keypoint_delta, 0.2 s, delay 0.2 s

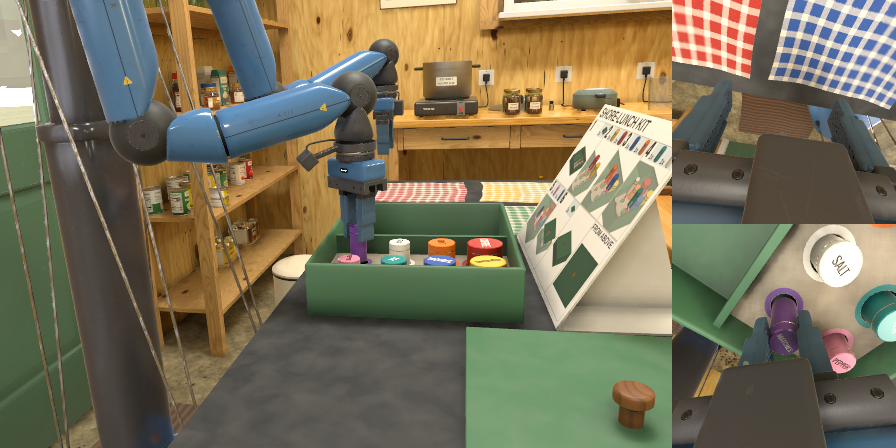R 24 268 909, 0 100 0, 62 0 -78, 27. L 116 200 1426, 0 100 0, -19 0 -98, 94. Base. Camera 357, -1 27 96, 100 5 0

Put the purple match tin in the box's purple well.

R500513501503499495497499504 L500500500 B500500500
